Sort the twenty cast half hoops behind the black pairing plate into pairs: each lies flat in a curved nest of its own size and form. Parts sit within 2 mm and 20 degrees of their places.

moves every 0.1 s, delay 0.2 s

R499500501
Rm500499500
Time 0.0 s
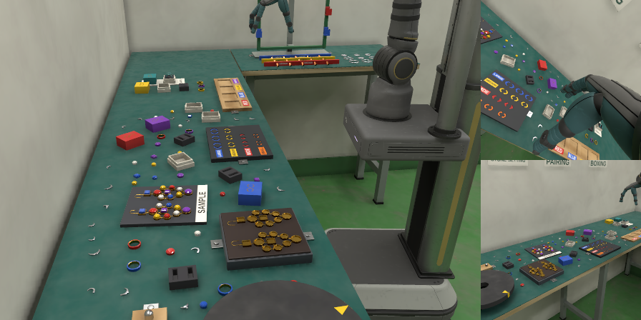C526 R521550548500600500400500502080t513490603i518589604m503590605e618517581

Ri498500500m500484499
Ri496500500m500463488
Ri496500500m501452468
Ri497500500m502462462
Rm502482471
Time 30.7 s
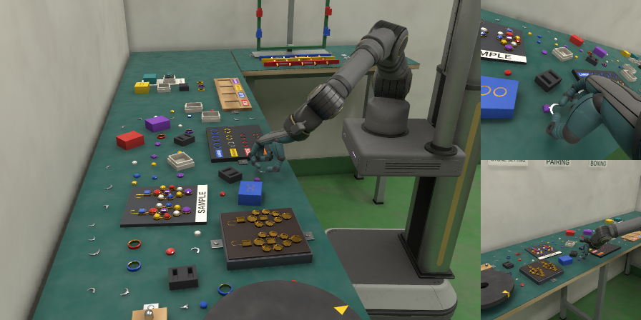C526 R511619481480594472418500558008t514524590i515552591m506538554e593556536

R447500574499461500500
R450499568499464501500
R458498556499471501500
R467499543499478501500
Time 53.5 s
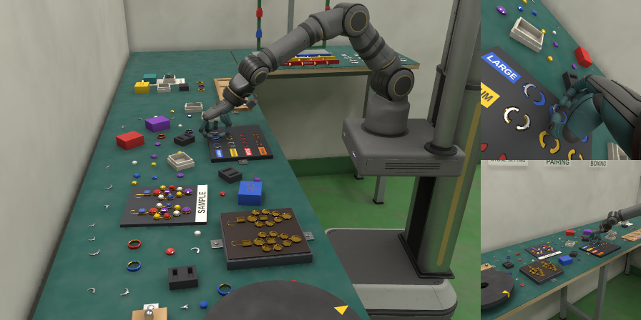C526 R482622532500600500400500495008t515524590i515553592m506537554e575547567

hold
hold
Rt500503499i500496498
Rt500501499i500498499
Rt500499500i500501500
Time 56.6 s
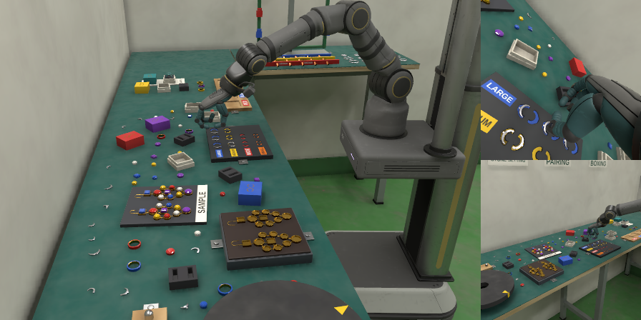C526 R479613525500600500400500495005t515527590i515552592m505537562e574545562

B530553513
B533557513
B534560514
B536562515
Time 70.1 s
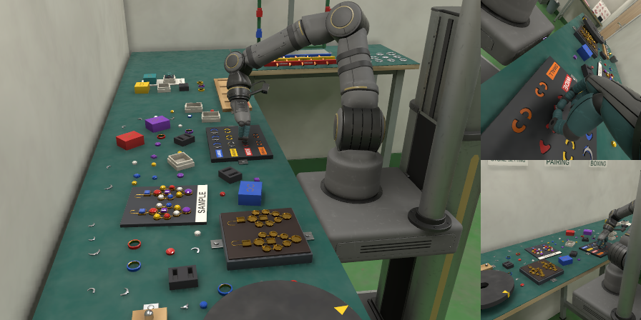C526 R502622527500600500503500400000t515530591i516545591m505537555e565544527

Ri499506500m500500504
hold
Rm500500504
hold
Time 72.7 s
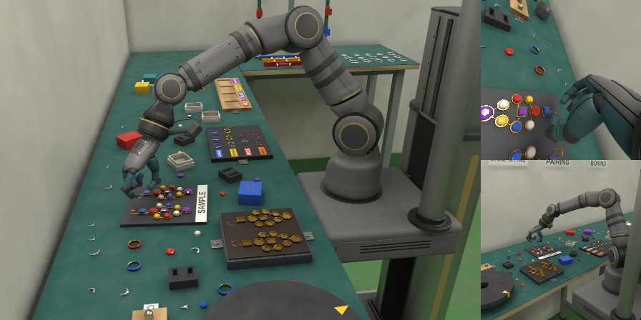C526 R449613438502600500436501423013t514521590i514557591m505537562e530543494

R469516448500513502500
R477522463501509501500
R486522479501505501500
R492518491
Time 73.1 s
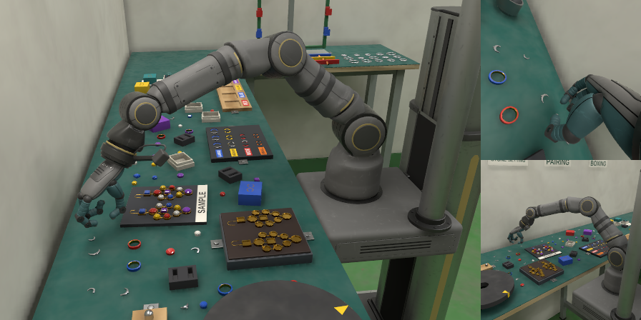C526 R436615416501600499423501436013t514521590i514557591m505537562e519553476

R497511498500501501500
hold
hold
hold
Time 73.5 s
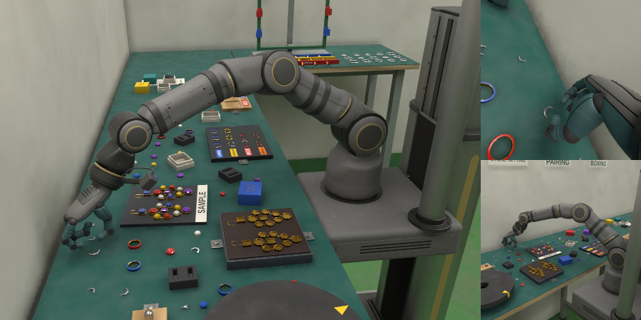C526 R433621411501600500421501439013t514521590i514557591m505537562e516559470

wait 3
R500499501
hold
hold
R501500501
R501502499
R502504498500499500500
R502506498
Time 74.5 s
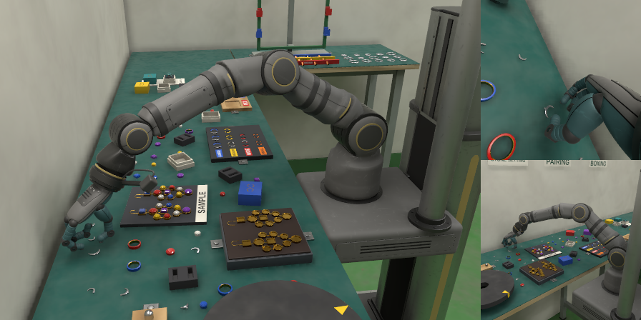C526 R433622411500600500421500439013t514521590i514557591m505537562e516558471

R502507499
R501507500
R501506500
R500506500
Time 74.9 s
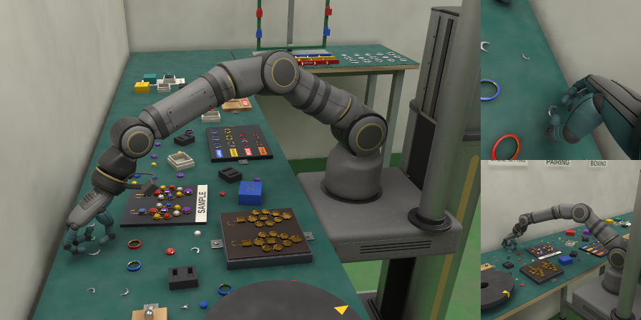C526 R433623410500600500421500439013t514521590i514557591m505537562e516559470

R500505500
R500504501
hold
R500500501i500501501
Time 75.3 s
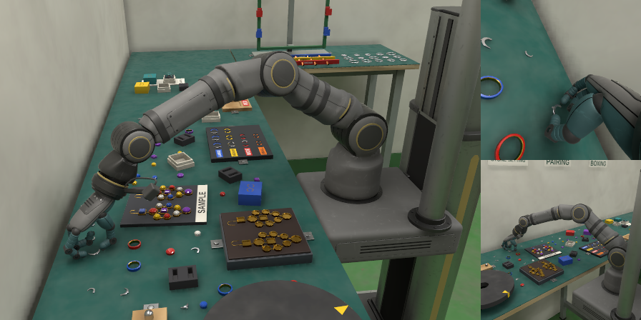C526 R433625410500600500421500439013t514521590i514557591m505537562e516559470

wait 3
R500500500
hold
Rt500501500i500500501
Rt500505500i500496501
hold
Ri500495500
Ri500495500
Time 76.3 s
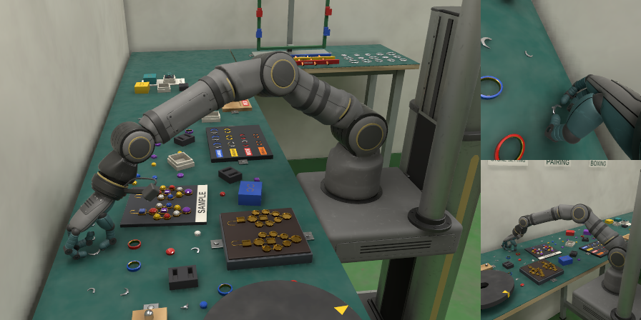C526 R433625410500600500421500439012t514522590i514557592m505537562e516559470

Rt500498500i500499500
Rt500500499i500497499m500500499
Rt501502498i501497498m500500497
Rt501503498i501496498
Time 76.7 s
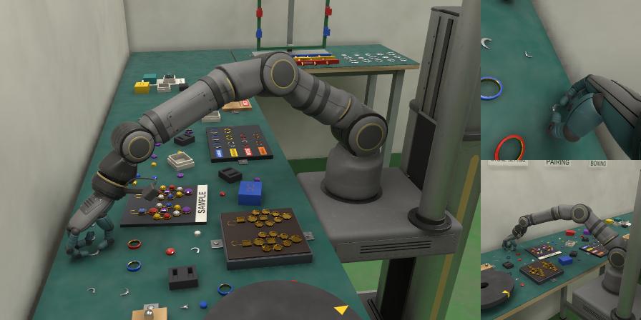C526 R433625410500600500421500439008t514525591i515553592m505537562e516559470

R500500501m500500497
Rt500503499m500500497
hold
Rm500500497
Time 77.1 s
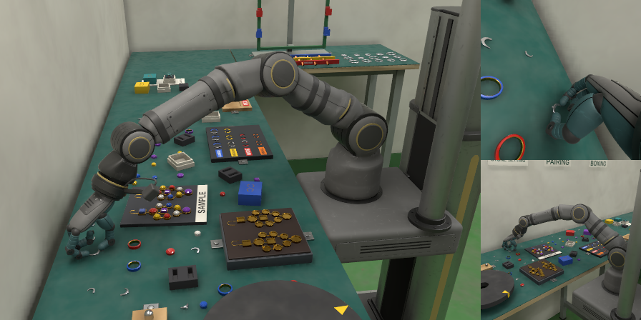C526 R433626410500600500421500439008t515524590i515553591m505537559e516559470

hold
hold
R500496501m500501498
R500492502500501500500
R501484506500504500500
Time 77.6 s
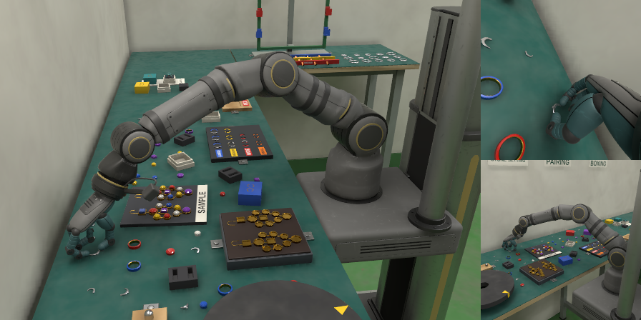C526 R433626410500600500421500439008t515524590i515553591m506537555e516559470

R504478513500510500500t499502499i500497499
R508474524500518500500m500499502
R512473534500526500500
R515477544500534500500t500502499
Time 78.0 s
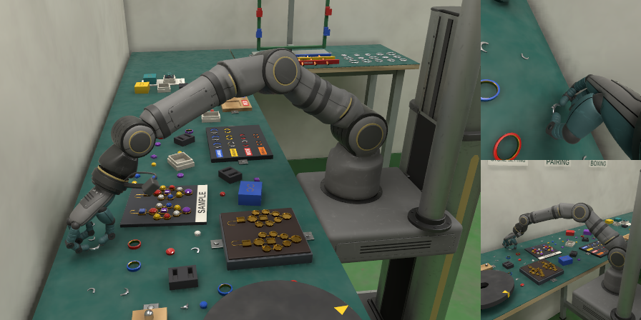C526 R434622411500600500419500442008t515524591i515553591m505538554e517557470

R518482550500539500500m500500502
R519489555500542500500
R519494557500543500500m500500501
R519497557500544500500
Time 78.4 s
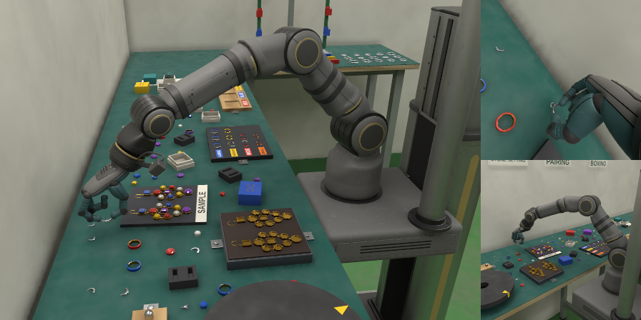C526 R438614424500600500404500471008t514524590i515553591m505537556e528546470

R519499556501544500500t501503499i501496499m500500499
R519499556501544500500m500500498
R519500556501544500500
R519500556501544500500t500504498
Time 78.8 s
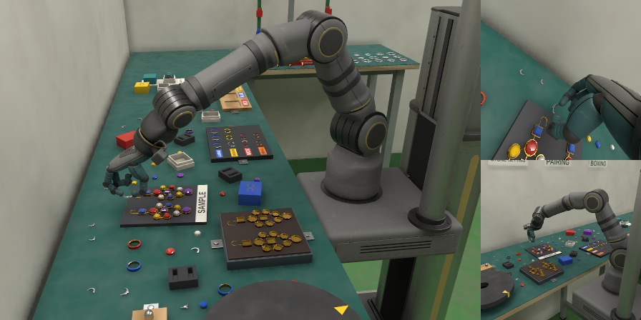C526 R444613442500600499402500520008t514524590i515553591m505537557e539540469

R519500556501544500500m500501499
R519500556501543500500
R519500556501543499500
R520500556501543499500
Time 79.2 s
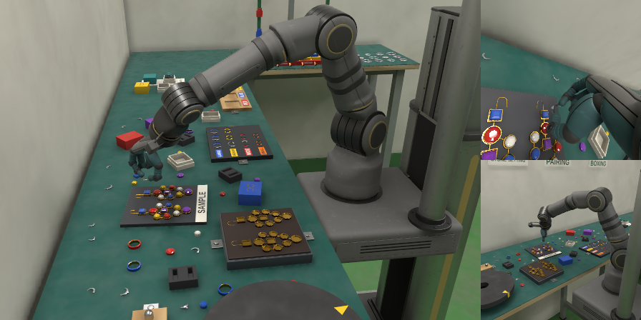C526 R450613460500600499423500564008t515524591i515553592m506537555e542538469

R519500556501544499500
R519500556500544500500
R519500556500544500500
R520500555500543499500t500502499
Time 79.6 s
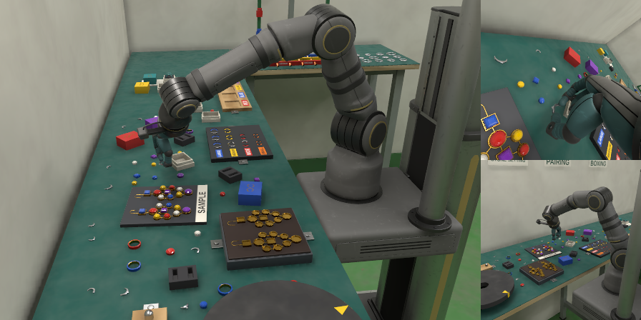C526 R457613478500600500462500592008t515524590i515553592m505538555e541538469

R520499555501543499500i500497498m500499501
R519500555501543499500m500499502
R519499555500543500500
R519500556500543500500
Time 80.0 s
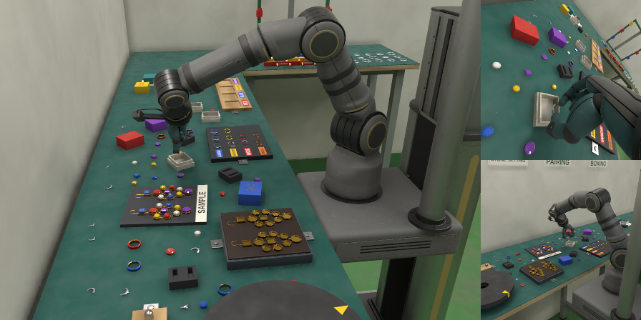C526 R463613496500600500510501599008t515524591i515553592m505538555e537540470

R519500556500543500500
R519500556500543499500
R519501555500543499500
R520504555500543500500
